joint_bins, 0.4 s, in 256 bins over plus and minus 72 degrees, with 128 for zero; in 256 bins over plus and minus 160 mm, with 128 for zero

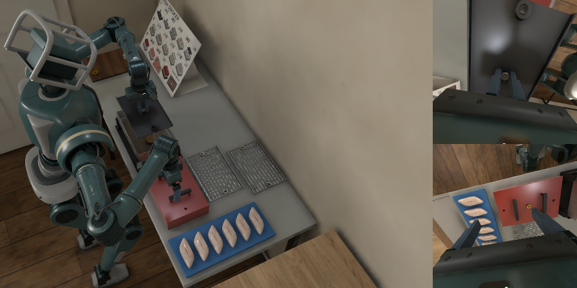R joints 51 102 -36 134 -73 96 -144, 270 -375 1030, 0 0 -100, 0 100 0, 110. L joints 95 20 -83 117 98 -95 8, 327 15 1005, 0 0 -100, -100 0 0, 17. Torso joints 378. Base. Camera -24 -1195 2319, 31 55 -78, 89 -46 3

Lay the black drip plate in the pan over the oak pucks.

128 128 128 128 128 128 128 255 124 128 124 129 122 131 128 0 128 128 128 128
